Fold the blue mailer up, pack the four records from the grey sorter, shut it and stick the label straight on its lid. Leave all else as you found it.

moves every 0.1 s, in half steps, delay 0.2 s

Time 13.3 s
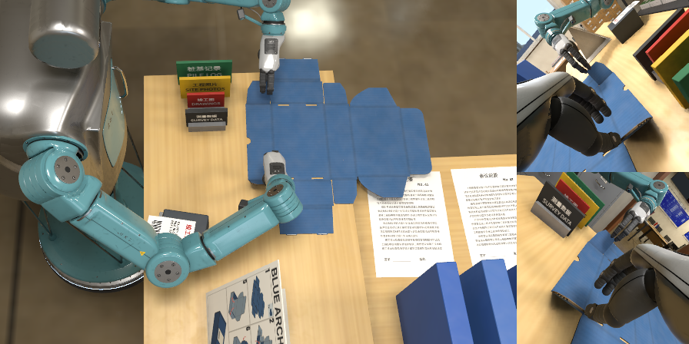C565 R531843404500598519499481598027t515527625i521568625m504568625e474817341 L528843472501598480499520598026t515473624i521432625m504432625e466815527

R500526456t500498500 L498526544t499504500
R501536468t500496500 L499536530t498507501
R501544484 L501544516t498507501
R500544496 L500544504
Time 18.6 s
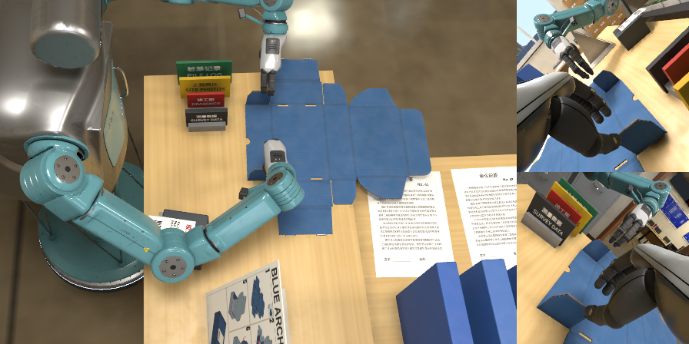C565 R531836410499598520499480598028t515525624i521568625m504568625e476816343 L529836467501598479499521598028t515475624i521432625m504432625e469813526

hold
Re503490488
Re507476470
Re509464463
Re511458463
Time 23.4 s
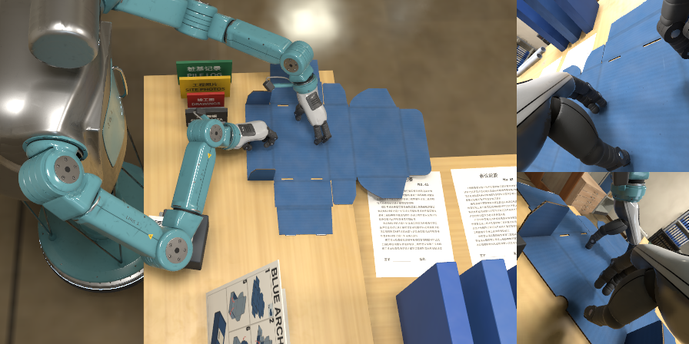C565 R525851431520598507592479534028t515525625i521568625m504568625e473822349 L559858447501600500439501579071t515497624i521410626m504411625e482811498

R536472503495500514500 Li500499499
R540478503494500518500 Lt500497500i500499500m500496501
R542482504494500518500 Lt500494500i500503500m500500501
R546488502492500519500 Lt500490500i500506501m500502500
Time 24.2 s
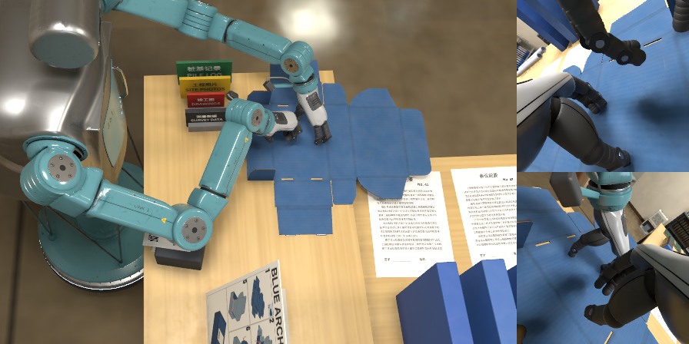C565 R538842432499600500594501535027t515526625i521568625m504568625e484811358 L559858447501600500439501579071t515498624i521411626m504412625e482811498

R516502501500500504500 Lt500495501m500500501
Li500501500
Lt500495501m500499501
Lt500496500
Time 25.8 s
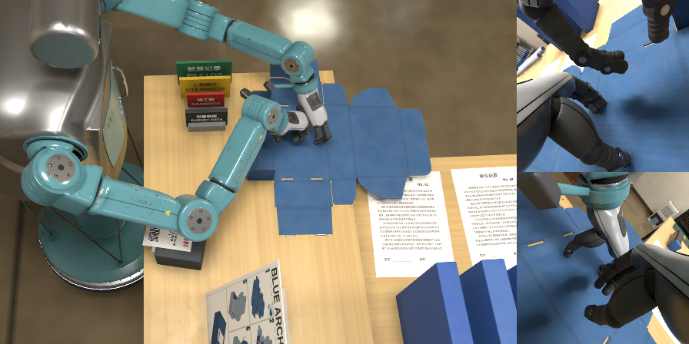C565 R542842432494600498594506535027t515526625i521568625m504568625e487807362 L560858446501600500439501579071t515498624i521412626m504413625e482811498

R416530497510500473500 Lt500490500i500504499m500501500
R428540498508500477500 Lt500486500i500507500m500502500
R448550498505500484500e456538470 Lt500489500i500504500m500501500
R470550499505500490500e468526481 Lt500491500i500502500
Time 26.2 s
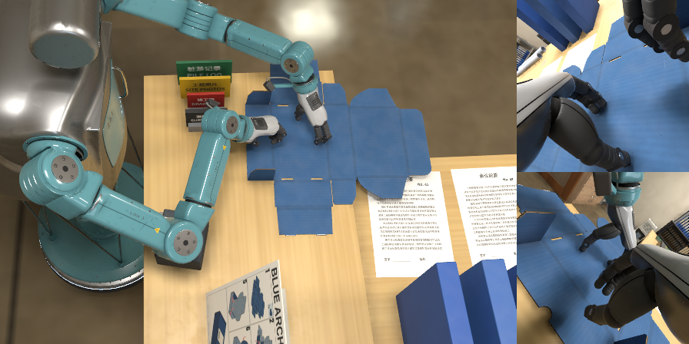C565 R526847431513599505593487535027t515526625i521568625m504568625e479817352 L560858447501600500439501579070t515498624i521413625m504412625e482811498

R486542499503500494500 Lt500493500i500501500m500500501
R500528500 Lt500495501
R510518499 Li500500501
R518510502 Lt500496500m500499500
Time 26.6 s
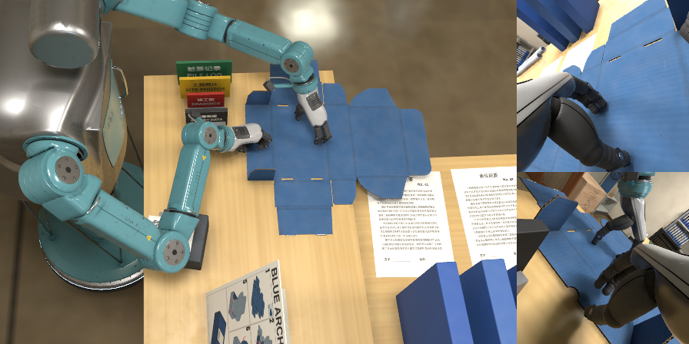C565 R520856431520598507592479534027t515526625i521568625m504568625e471823348 L559858447501600500439501579070t515497624i521413625m504412625e482811498

R520506500500500500500 Lt500496500i500499500
R518506500 Lt500497500
hold
Rt499505499
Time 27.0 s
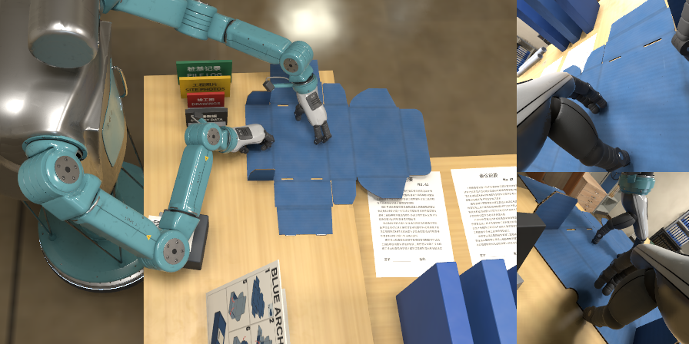C565 R523856431520598507592479534031t516522625i521568625m504568625e471823348 L559858447501600500439501579070t515497624i521412626m504412625e482811498

Rt499507499
Li500499500
Rt498508499
Rt498509498
R510506499t498510498
R510504497t498511498
R510500497t498512498
R510496497t498513498
R510490499
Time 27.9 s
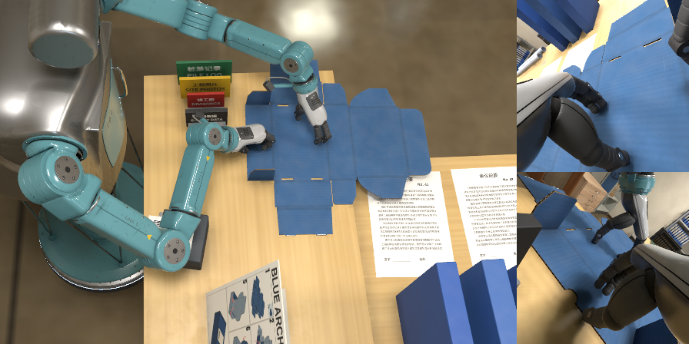C565 R523856431519598507592480534032t516521625i521568625m504568625e472823349 L559858447501600500439501579070t515497624i521412625m504412625e482811498

R512486499t498513498 Lt500498501
R512482501t498514497
R512478501
R508480501t500499500
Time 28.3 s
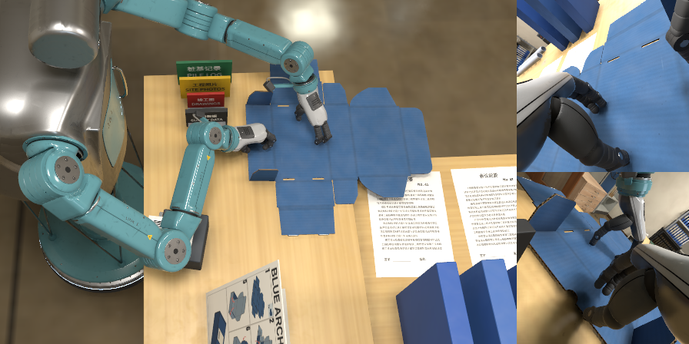C565 R524854431519598507592479534027t515526624i521568625m504568625e472823349 L560858447501600500438501579070t514497624i521411625m504412625e482811498

R510480501t501492502
R510484501t501491502
hold
hold
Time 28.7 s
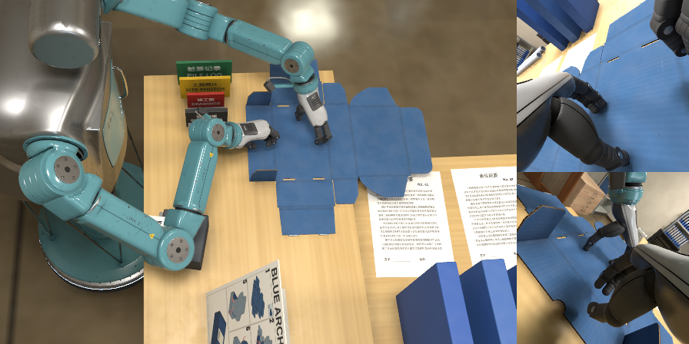C565 R526850431520598507592479534024t514529624i521568625m504568625e474821349 L560858447501600500439500579070t515497624i521412625m504412625e482811498

hold
R501486492496482496500t501497500i500502500m500502500e508480475
R501470484493464491500
R502458474491450489500
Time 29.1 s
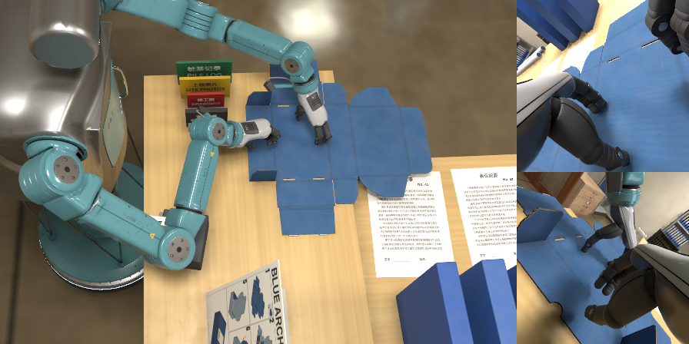C565 R526849431520598507591479535027t515526624i521568625m504568625e474821349 L560858447501600500439500579070t515497624i521412625m504412625e482811498

R499456470489442487500t500499500
R501464464489440485500
R501480460489438487500
R504492456487438487500
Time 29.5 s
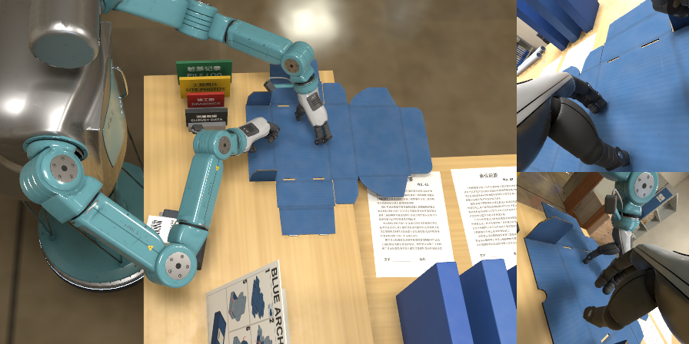C565 R526840426527596509570475567032t515523624i521570625m504570625e477811337 L560858447501600500439500579070t514497624i521412625m504412625e482811497

R506496452487438487500
R506498450489438487500
R508498453491440487500
R510498459491448487500
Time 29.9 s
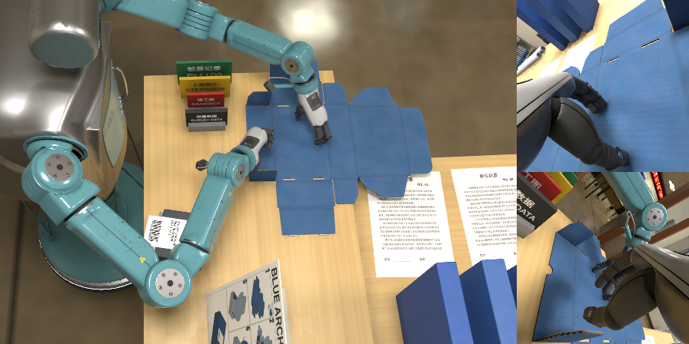C565 R526838417532594513531477592032t515523624i521570625m504570625e476798323 L560858447501600500439500579070t514497624i521412625m504412625e482811497

R507500466493460491500
R504502482496476496500
hold
hold
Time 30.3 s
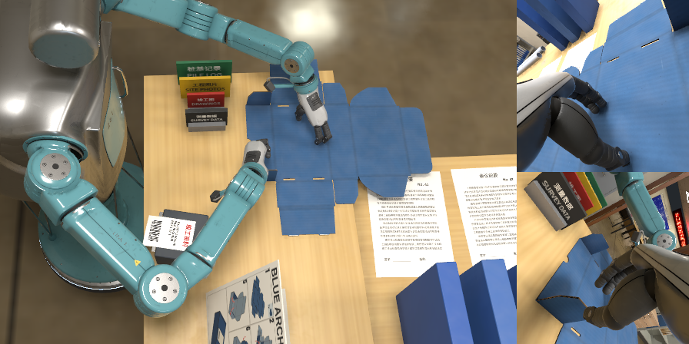C565 R527837409534592519497481598032t515523624i521570625m504570625e475789318 L560858447501600500439500579070t514497624i521412625m504412625e482811497

hold
R502522500
R502542500e500512504
R502554500
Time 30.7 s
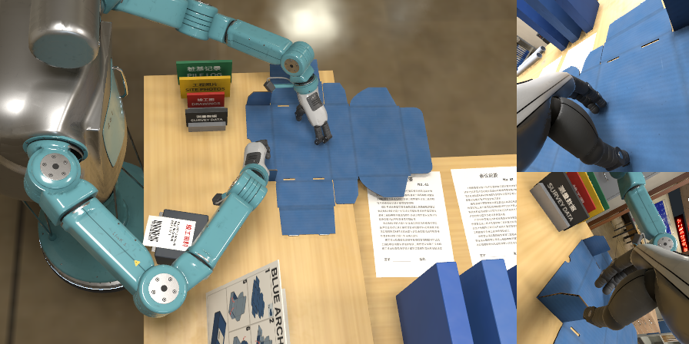C565 R527837409534592520495481598032t515523624i521570625m504570625e475789317 L560858447501600500439500579070t514497624i521412625m504412625e482811497

R504548502
R502532502
R502512500
hold
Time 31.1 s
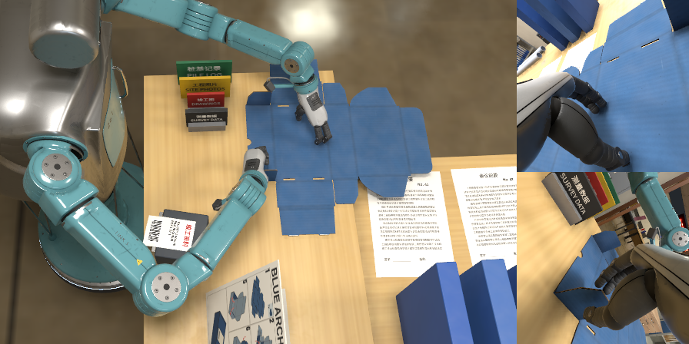C565 R527847409534592520495481598032t515523624i521570625m504570625e475793319 L560858447501600500439500579070t514497624i521412625m504412625e482811498

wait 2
Rt500503500i500497500m500497500
Rt500505500i500495500m500495500
Ri500495500m500495500
Rt500504500i500495500m500495500
Rt500504500i500495500m500495500
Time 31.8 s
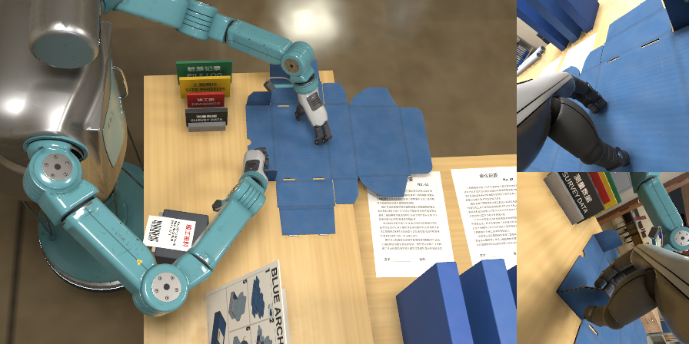C565 R527848409534592520495481598027t515525624i521568625m504568625e474793319 L560858447501600500439500579070t514497624i521412625m504412625e482811497

Rt500504500i500495500m500495500
Rt500504500i500495500m500495500
Rt499504500i500495500m500495500
Rt499504500i500494500m500494500
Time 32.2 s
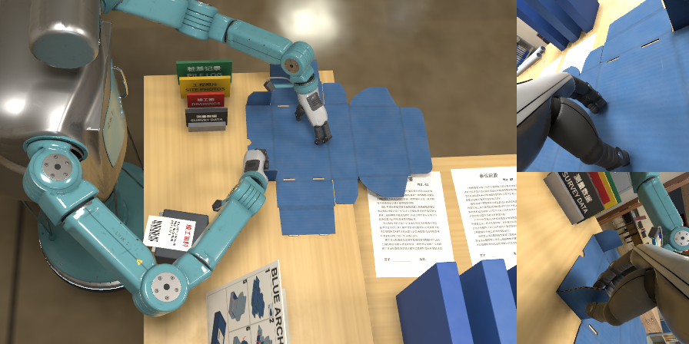C565 R527848409534592520495481598016t516530624i521562626m504562626e474793319 L560858447501600500439500579070t514497624i521412625m504412625e482811497

Rt500504500i500494500m500494500
Rt500505500i500494500m500494500
Rt500505500i500495500
Rt500501499i500498499m500499499
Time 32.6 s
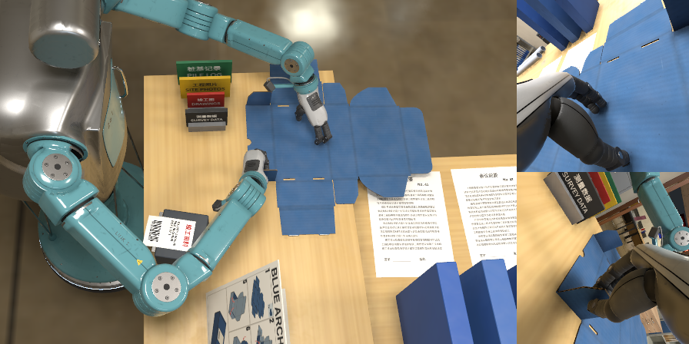C565 R527848409534592520495481598005t515535624i521555626m504555626e474793319 L560858447501600500439500579070t514497624i521412625m504412625e482811497

Rt501506498i499496498m500498498
Rt501511496i499493496m500496497
Rt502516494i499493496m500495497
Ri500495497m500497498
